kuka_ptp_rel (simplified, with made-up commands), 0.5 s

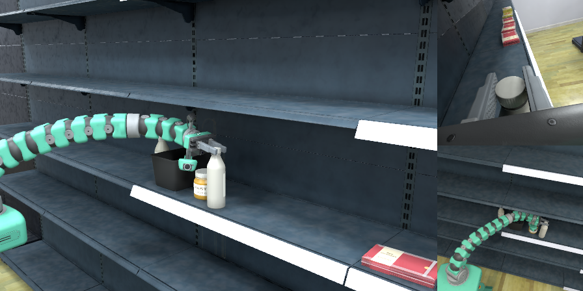R joints 25 23 11 5 -85 17 -98, 519 -748 207, -13 -98 -18, -99 13 1, 32. Torso joints 448. Camera -603 -1616 541, 77 60 -22, 61 -79 0

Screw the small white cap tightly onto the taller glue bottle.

PTP_REL {A1 -6.33, A2 -3.79, A3 7.72, A4 3.82, A5 -17.07, A6 -5.77, A7 6.03}
GRIP(54.4)
